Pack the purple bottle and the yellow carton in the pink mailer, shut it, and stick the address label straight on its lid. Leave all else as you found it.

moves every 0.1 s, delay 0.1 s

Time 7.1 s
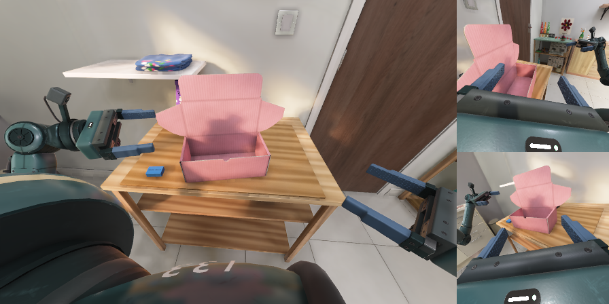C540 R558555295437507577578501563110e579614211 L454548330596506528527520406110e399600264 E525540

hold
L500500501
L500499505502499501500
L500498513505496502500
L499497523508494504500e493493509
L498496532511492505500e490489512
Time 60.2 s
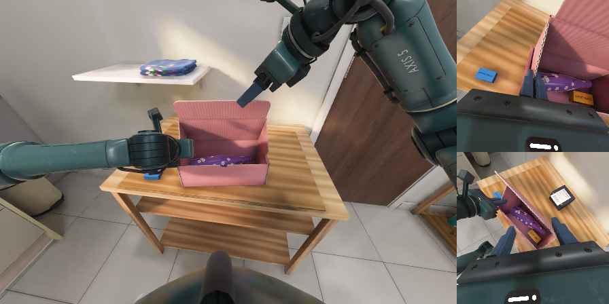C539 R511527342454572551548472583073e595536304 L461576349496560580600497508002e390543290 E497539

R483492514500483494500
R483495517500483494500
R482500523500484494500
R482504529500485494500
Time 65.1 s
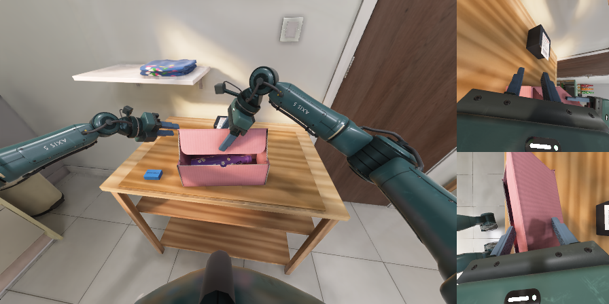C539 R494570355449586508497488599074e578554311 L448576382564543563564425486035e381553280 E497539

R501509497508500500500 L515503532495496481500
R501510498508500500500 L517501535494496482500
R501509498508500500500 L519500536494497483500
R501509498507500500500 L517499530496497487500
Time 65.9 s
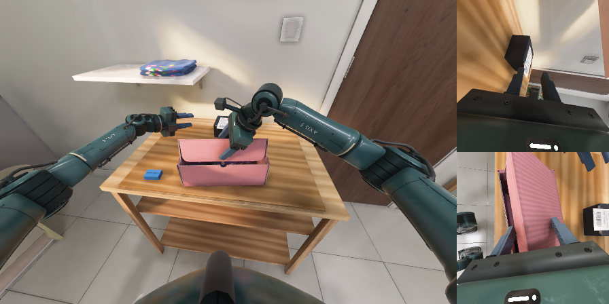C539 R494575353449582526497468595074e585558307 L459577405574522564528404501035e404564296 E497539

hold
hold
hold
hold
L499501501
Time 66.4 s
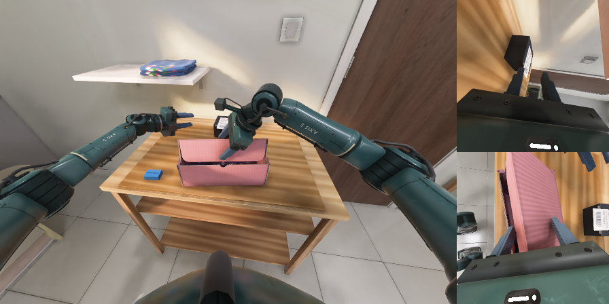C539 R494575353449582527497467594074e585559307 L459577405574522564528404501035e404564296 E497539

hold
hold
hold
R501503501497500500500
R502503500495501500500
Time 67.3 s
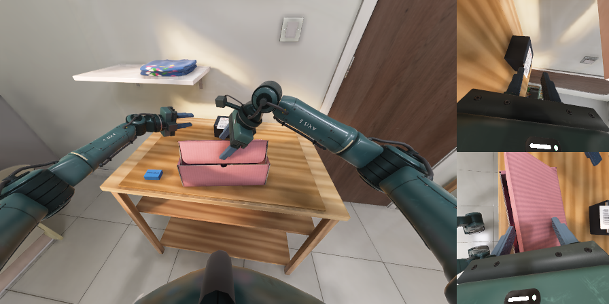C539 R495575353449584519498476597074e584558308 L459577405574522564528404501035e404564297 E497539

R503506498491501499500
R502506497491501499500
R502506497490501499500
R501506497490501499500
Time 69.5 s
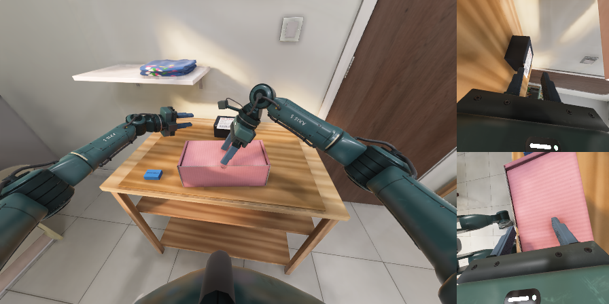C539 R495581349450586490499511599073e578559310 L459577405574522564528404501035e404564297 E497539

R500500500499500500500
hold
hold
hold
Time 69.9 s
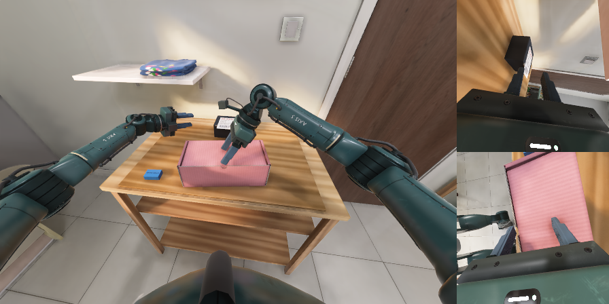C539 R496581349449586491499510599073e578559309 L459578405574522564528404501035e404564296 E497539

hold
hold
R500492499499500499500
R500483499499500499460
R499474500500502500460
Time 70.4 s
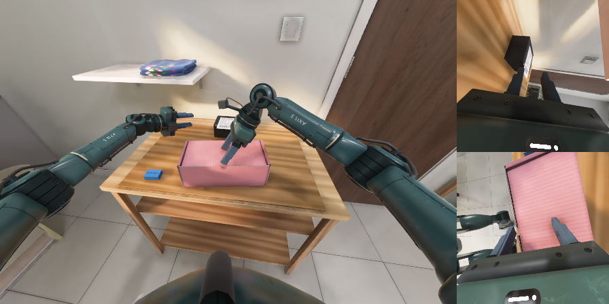C539 R495580349450586490500511599073e578559310 L459577405574522564528404501035e404564296 E497539

R499472502501505501460
R501478506502510501460
R503487511504515502460
R504490515505518502460
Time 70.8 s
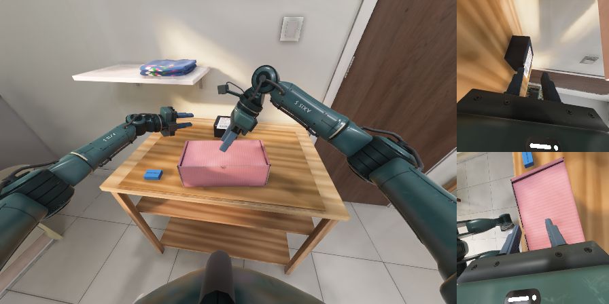C539 R495570350449586495507510599045e578554311 L459577405574522564528404501035e404564296 E497539

R504489516505519502464
R503488516505519502500
R503490514504517502500
R502493510503513502500
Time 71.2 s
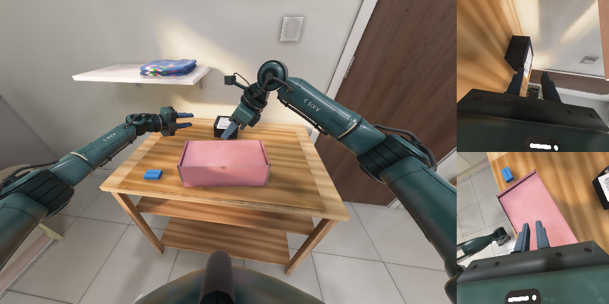C539 R497564357448583517536503593004e582552309 L459577405574522564528404501035e404564296 E497539

R501497507502509501500
R501499504501505500500
hold
hold
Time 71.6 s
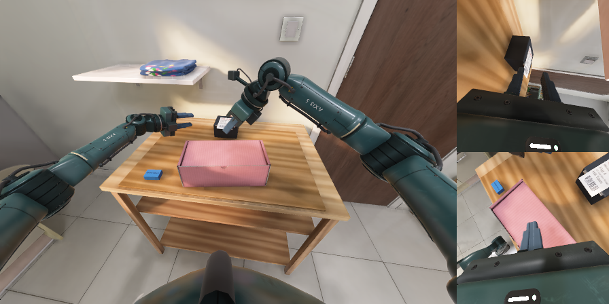C539 R498563359449582525547502588000e583551309 L459578405574522564528404501035e404564296 E497539

hold
B502502497
B507509487
B513517475
B518523466
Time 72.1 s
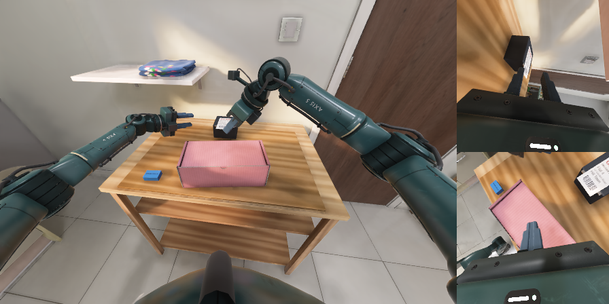C539 R498563359449582525547502588000e583551309 L458577405574522564528404501035e404564299 E497539

R499501500 B520525464
B517521470
B510513481
hold
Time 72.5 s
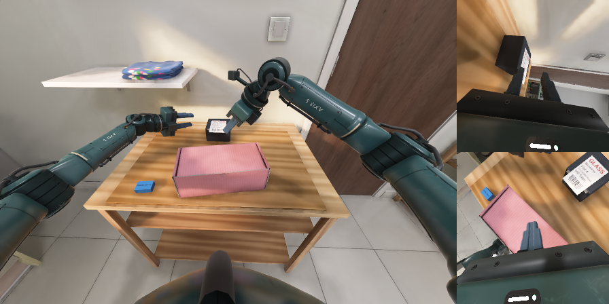C539 R498563359449583525547502588000e583551309 L459578405574522564528404501035e405564297 E497539

hold
hold
hold
hold
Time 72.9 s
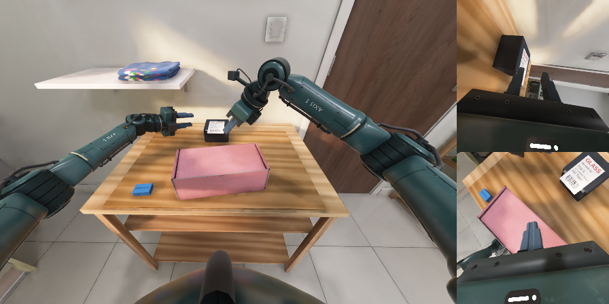C539 R498563359449582525547502588000e583551309 L459577405574522564528404501035e404564296 E497539

hold
L503504495499500498500
L507509490499501495500
L513518487497502491500
L519525484495504488500
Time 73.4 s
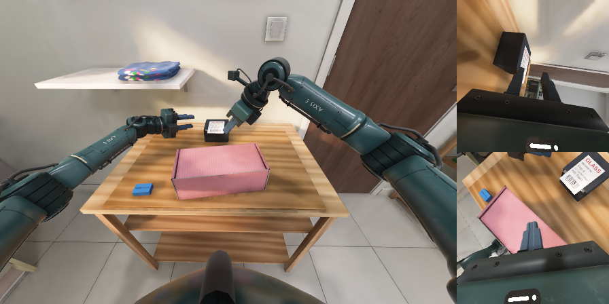C539 R498563359449582525547502588000e583551309 L460579403575521563525403502035e403566295 E497539

L524525479495503486500
L525519478496502486500
L521511486498501489500
L516505496499500493500
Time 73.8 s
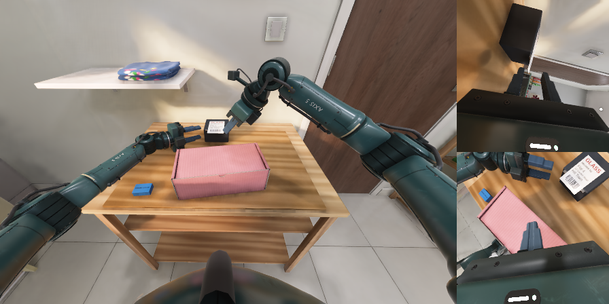C539 R498563359449583525547502588000e583551309 L469589395580510559507401508035e405577291 E497539

L508502501
L503501501499500499500
hold
hold
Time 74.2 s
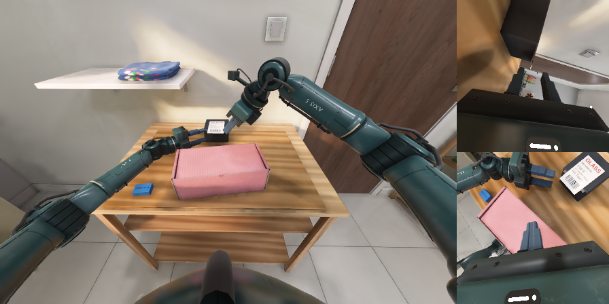C539 R498563359449583525547502588000e583551309 L473590394580506559500400509035e408581290 E497539

hold
hold
L500499500
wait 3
L505500506
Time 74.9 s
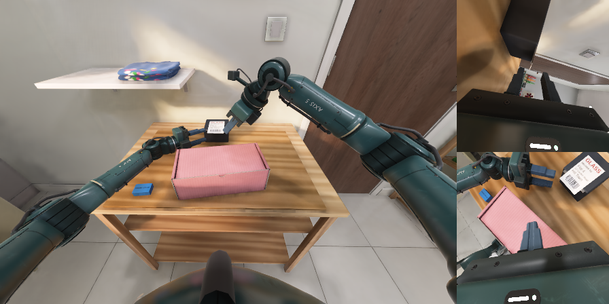C539 R498563359449583525547502588000e583551309 L473590394581506559500400509035e408580290 E497539

L511501512
L518501515
L519501516
L517501513
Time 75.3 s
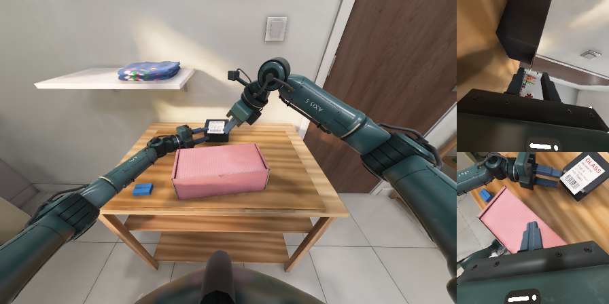C539 R498563359449583525547502588000e583551309 L477590398581506559500400509035e414579294 E497539

L512501509
L506501505
hold
hold
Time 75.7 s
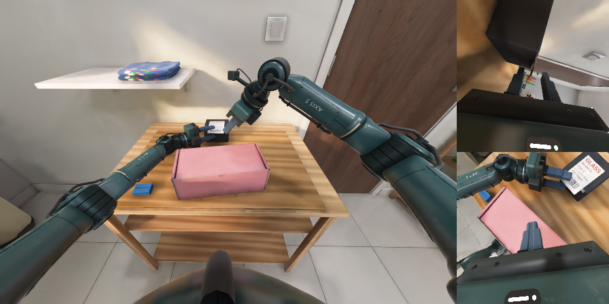C539 R498563359449583525547502588000e583551309 L483591403581506559500400509035e421578298 E497539

L500500500500500500465
hold
hold
hold
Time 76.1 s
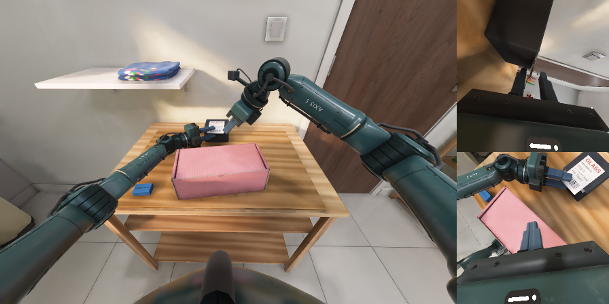C539 R498563359449583525547502588000e583551309 L483591403581506559500400509018e421578298 E497539

hold
hold
hold
hold
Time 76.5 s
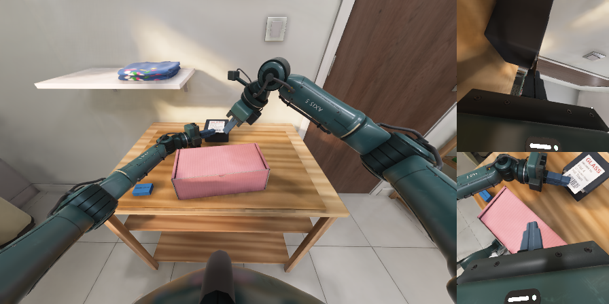C539 R498563359449583525547502588000e583551309 L483591403581506559500400509000e421578298 E497539

R499499498501500500500 L500492497
R498499497502500500500 L499484495
L499474492
L499468490500499501500
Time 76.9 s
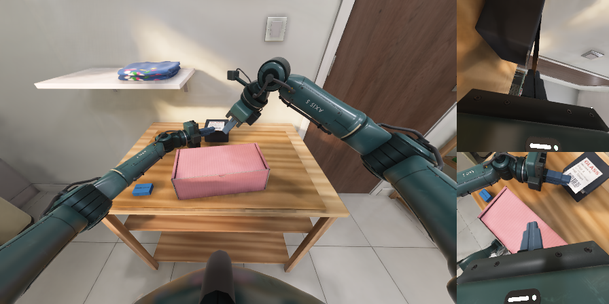C539 R497563358449582527547500588000e583551309 L482584401581506559500400509000e416576297 E497539

L498461484500498503500
L495458478500497504500
L493461469499497504500
L492470461498497503500
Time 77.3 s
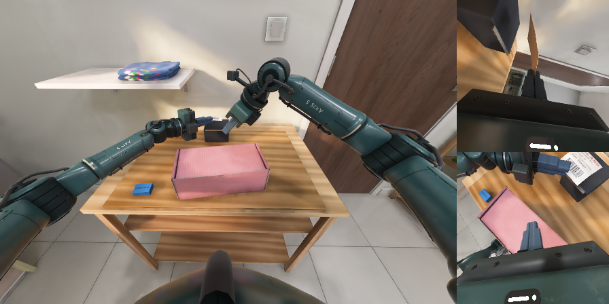C539 R497563358449582527547500588000e583551309 L481568392578511562506401510000e399564293 E497539

L492481454497498501500
L495490450497498499500
L498497448497498498500
L500501447498499498500
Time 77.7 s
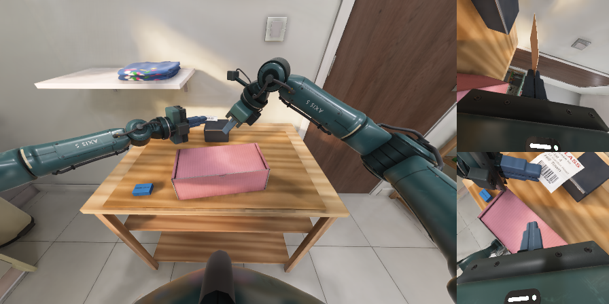C539 R497563358449582527547500589000e583551309 L478563374575513565506401513000e387549287 E497539

L502504447498499498500
L504506447498498498500
L507507448498498498500
L510509450499498498500
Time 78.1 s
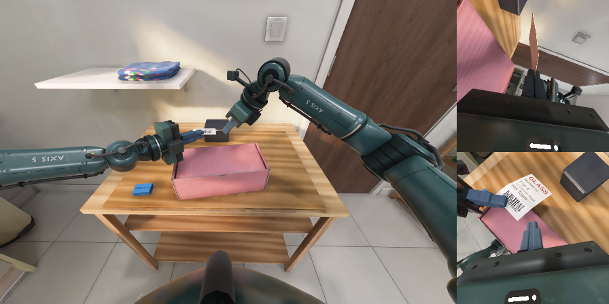C539 R497563358449582527547500589000e583551309 L479565349573512567501401517000e377535276 E497539

L513514458499497498500e500501500
L513518468500497498500e505504508
L510521482e505512509
L505521493
